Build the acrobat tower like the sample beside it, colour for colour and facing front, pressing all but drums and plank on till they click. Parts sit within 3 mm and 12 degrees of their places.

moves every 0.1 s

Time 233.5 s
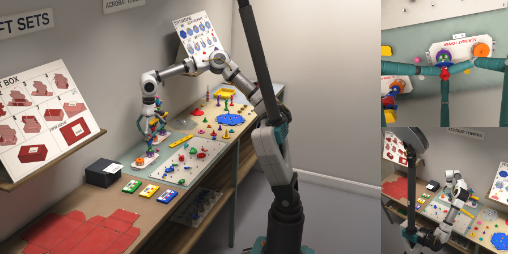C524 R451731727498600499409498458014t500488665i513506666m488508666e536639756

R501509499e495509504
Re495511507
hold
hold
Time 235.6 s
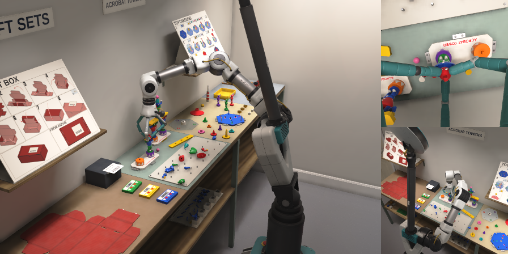C524 R451732727498600499409497458014t500489664i513507665m488508666e535641758

Re499504502
R502499499
hold
hold
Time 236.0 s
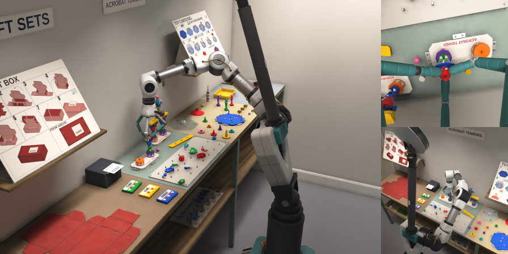C524 R451732727498600499409498458014t500489664i513507665m489508667e535641759

Rt500510495i485492493m514491491
Rt500503498i495497498m505497497
Rt500499500i500500501m500500501
Ri501501500m499501500
Rt500499499i502501499m498501500
Rt500498500i502501500m498501500
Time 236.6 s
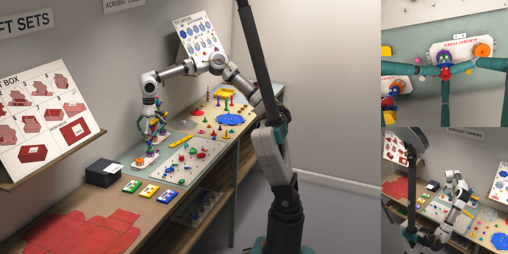C524 R451732727498600499409498458018t500486664i514508665m487509667e535641759

Rt500498500i502501500m498501500
hold
Ri502501501
hold
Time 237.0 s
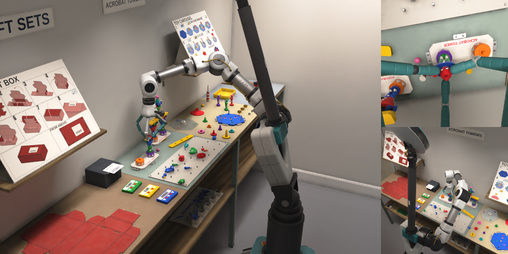C524 R451732727498600499409498458021t500485665i516509665m485510667e535641759

hold
R500495499i501501501
R500490499
R500484499i501501501
R501481498t500496501i502501501m496501500
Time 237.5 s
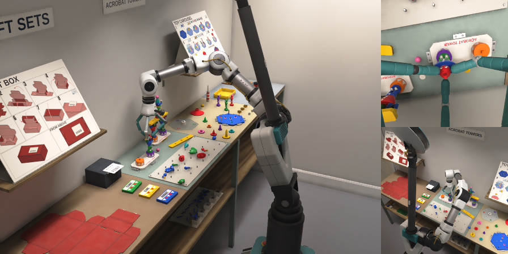C524 R451730727499600499409498458022t500485665i517509666m485510667e536641758

R502482497501497500500t500493502i504502501m494502500
R502485496501493500500t500493502
R503489493501488500500e498505503
R504492491501484500500e496510507
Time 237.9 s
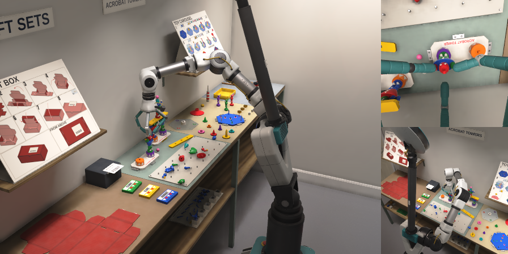C524 R451725726498600500412498453034t500477667i520511667m480512667e536639758

R506496490501480499500
R507498489501476499500
R508500488501474499500
R508501487501473499500
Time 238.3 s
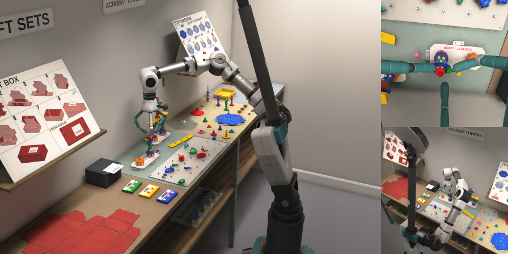C524 R453725724499600500425500434034t500477667i520511667m480512667e536641759

R508502487501474499500
R507503487501474499500
R507503487501474499500
R507503487501473499500
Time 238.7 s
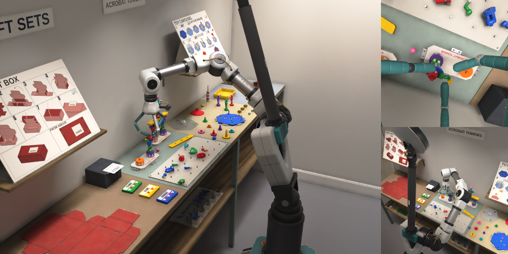C524 R455726720500600501445501416034t500477667i520511667m480512667e535642760

R507503487501473499500
R507504487501473499500
R508504487501474499500
R508505487501474499500
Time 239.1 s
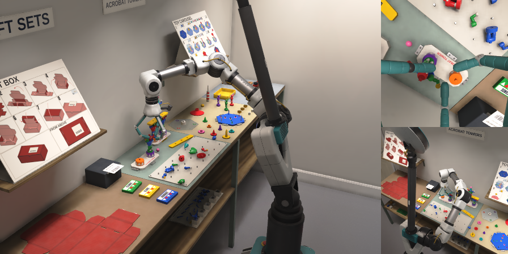C524 R457727717500600502471502404034t500477667i520511667m480512667e534644760

R508505487501474499500
R507505487501473499500
R507505487501473499500
R508505487500473499500
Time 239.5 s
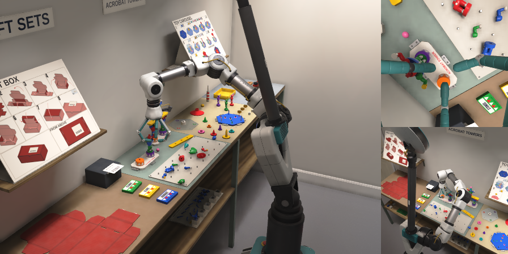C524 R459729713501600503499503400034t500477667i520511667m480512667e533645760

R508505487500474498500
R507505487500474498500
R507505487501474498500e495505497
R507505487501473498500
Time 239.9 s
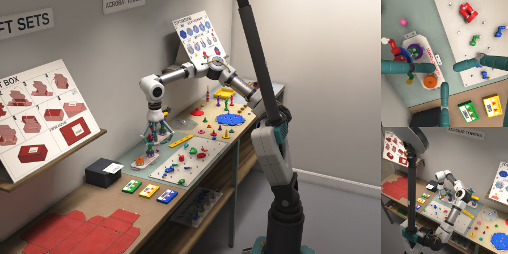C524 R461731710502600504526503404034t500477667i520511667m480512667e532647760

R508505487501473499500
R508505487500473498500
R508506487500474498500
R508506487500474498500
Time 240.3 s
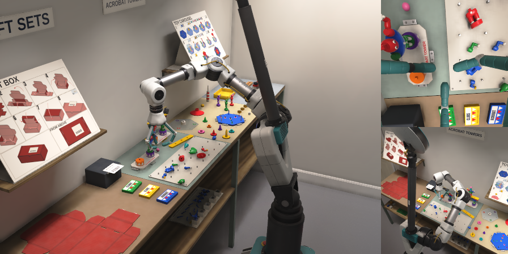C524 R463732706502600505552503415034t500477667i520511667m480512667e531648759

R507506487500474498500
R507506487500473498500
R507506487500474498500
R507506487500474498500
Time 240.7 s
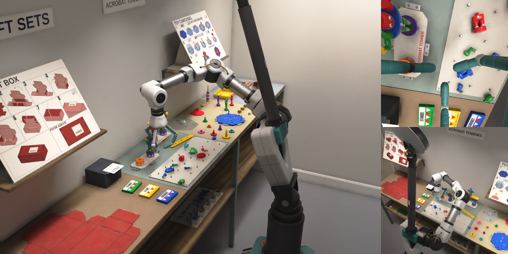C524 R466735702503600505574501433034t500477667i520511667m480512667e529650758

R508506487500474498500
R508507487500473498500
R508507487500473497500
R507507487500473498500e494507496
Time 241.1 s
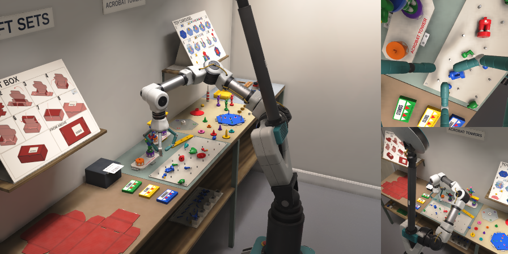C524 R468737699504600506590500456034t500477667i520511667m480512667e527652758

R507507488500474498500
R507508487500474498500
R508508487500474497500
R508509487500474497500
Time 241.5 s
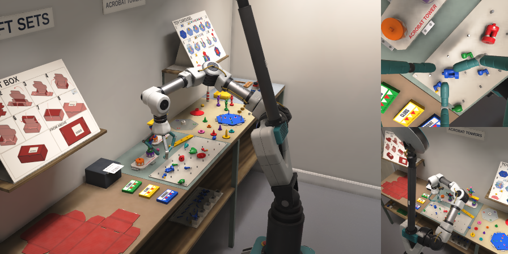C524 R470739695504600507598497482034t500477667i520511667m480512667e526654756

R508509488500473497500
R508509488500473497500
R508510488500473497500
R507511487500474497500
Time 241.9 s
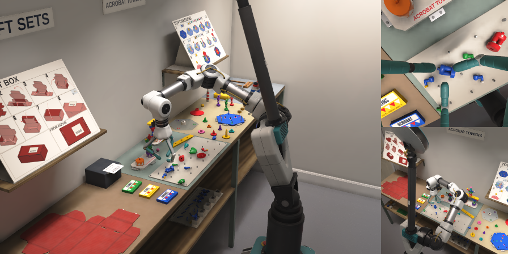C524 R472742692505599509599494510034t500477667i520511667m480512667e524657755

R507511489500476497500
R506512490500479498500
R506513492499483498500
R505513494499487499500
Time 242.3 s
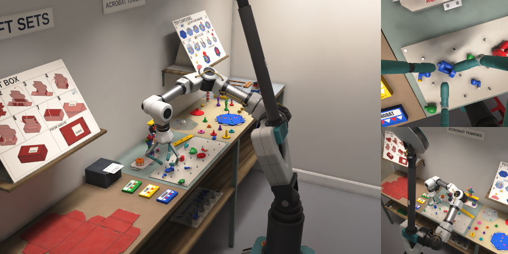C524 R474746689506599510594491533034t500477667i520511667m480512667e522659753

R503509496500492499500
hold
R501501498500498500500
hold
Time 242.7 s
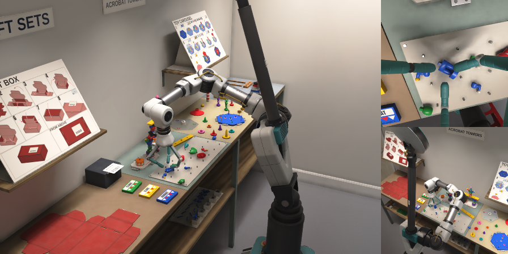C524 R475749689506599510591491540034t500477667i520511667m480512667e521661753

hold
hold
R501508500501500500500t500501500i498499500m502499499
R501516501502500500500t500504499i495498498m505497498e497506498
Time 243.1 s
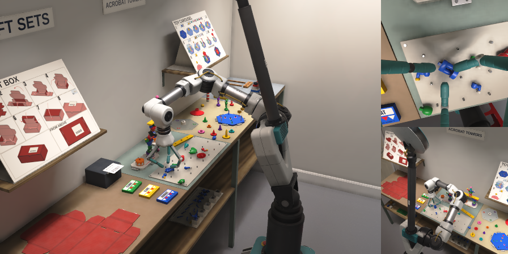C524 R475749689506599510591491540033t500477667i520511667m480512667e521661754

R502523501t500501500i499500500m501499500e496507497
R501522501t500499501m499500501e496508498
R502516501e497508500
Re498506501
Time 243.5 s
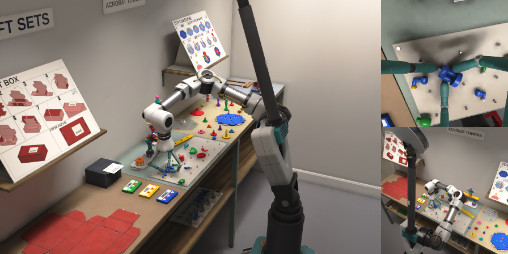C524 R475756689506599511591490540031t500478667i519511667m481511667e520663753

R501503500
Rt500503500i498499500m502499500
Rt500505500i496498500m504498500
Rm504498500
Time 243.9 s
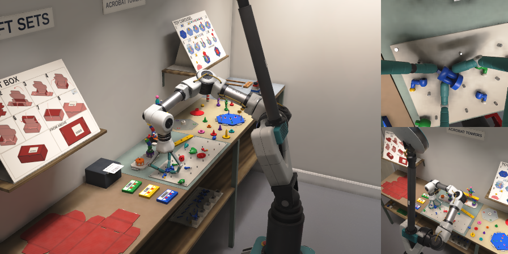C524 R475757689506599511591490540027t500481667i517510667m483510667e520663753

Rt500499500i500499500m501499500
Rt500502499i497498498m503498498
Rt500503498i495497497m505497497
Rt500504499
Rt500504499
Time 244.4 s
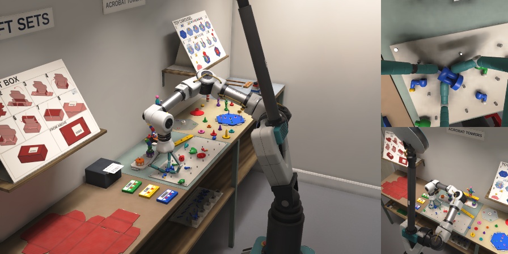C524 R475757689506599511591490540025t500482667i517509667m484509667e520663753

hold
hold
R501495499
R501491499
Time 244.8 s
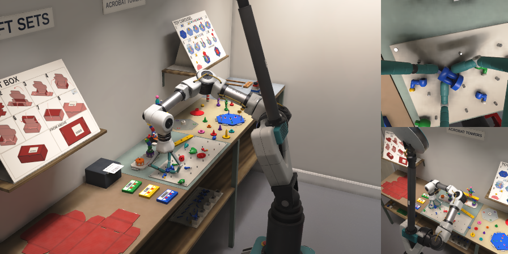C524 R475756690506599511591490540025t500482667i516510667m484509667e520663753

R499486499501501502500
R497483500502502505500
R495482502504504510500
R493482503505506514500
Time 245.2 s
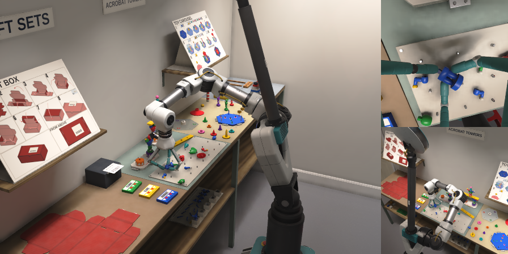C524 R474752690500599513592495538025t500482667i516510667m484509667e521660753

R491483504506508517500
R489485504507510520500
R488487505507511522500
R487488505506511523500
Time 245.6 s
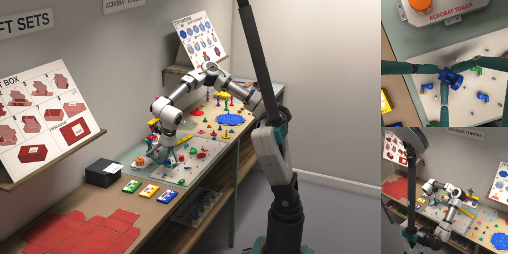C524 R469747692482596521595512528025t500482667i516510667m484509667e524652751

R487489506505510524500
R487490506505510524500
R487492505504510524500
R487493505504510524500
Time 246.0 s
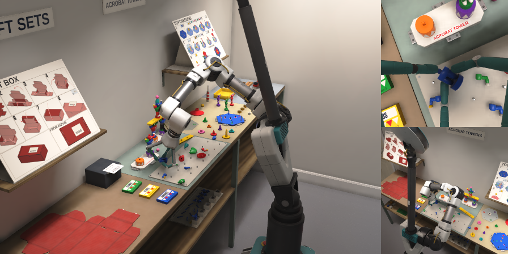C524 R463744695461588529592534519025t500482667i516510667m484509667e527644747

R487494505503509524500
R486493506503509525500
R486494506502509525500e502487477
R486495506502508525500e501488475
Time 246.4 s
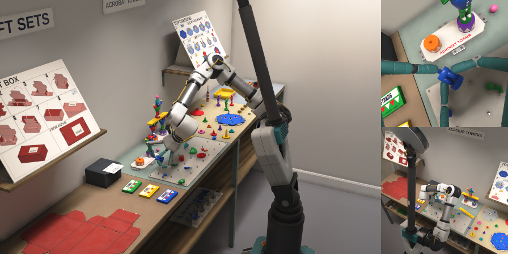C524 R458742698444574536582556512024t500482667i516510667m484509667e529639741

R486495506501507525500e499492473
R486495506501507525500
R485495506500507526500
R485496507500506526500
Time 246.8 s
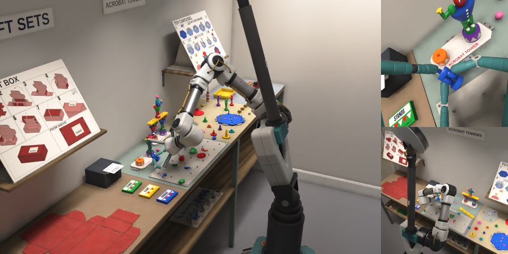C524 R452739700429557541565576507024t500482667i516510667m484509667e528637733

R484496507499505526500e486515482
R484496507499504526500e482523489
R482496507498504526500e481526491
R482497507498503526500
